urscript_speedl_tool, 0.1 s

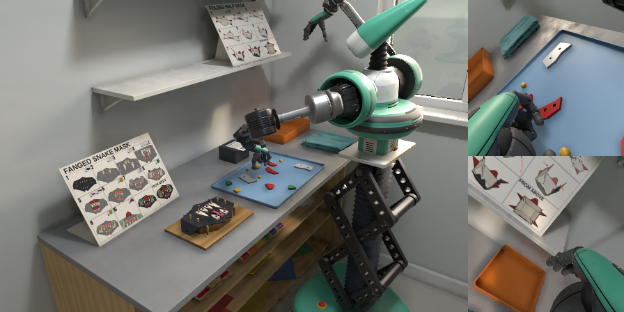R 405 257 2050, 0 100 0, -78 0 62, 96, tips 15 -12 123, 21 106 124, 4 106 125, -13 107 122, -28 104 102. L 109 777 1639, 1 100 0, -72 1 -70, 21, tips 16 -22 106, 17 -73 107, 6 -43 74, -10 -40 66, -22 -39 59. Base. Camera 827, -1 40 92, 100 2 0

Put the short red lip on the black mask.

speedl(in_tool([0.000, 0.000, 0.000, 0.00, 0.00, 0.00]), a=5) # right
rq_move(0) # right
set_thumb([0.000, 0.000, 0.000]) # right
set_index([0.000, 0.000, 0.000]) # right
set_middle([0.000, 0.000, 0.000]) # right
set_ring([0.000, 0.000, 0.000]) # right
set_little([0.000, 0.000, 0.000]) # right
speedl(in_tool([-0.024, -0.185, 0.058, 0.00, 0.00, 0.54]), a=5) # left
rq_move(198) # left
set_thumb([0.000, 0.000, 0.000]) # left
set_index([0.000, 0.000, 0.000]) # left
set_middle([0.000, 0.000, 0.000]) # left
set_ring([0.000, 0.000, 0.000]) # left
set_little([0.000, 0.000, 0.000]) # left
set_base([0.000, 0.000, 0.00])
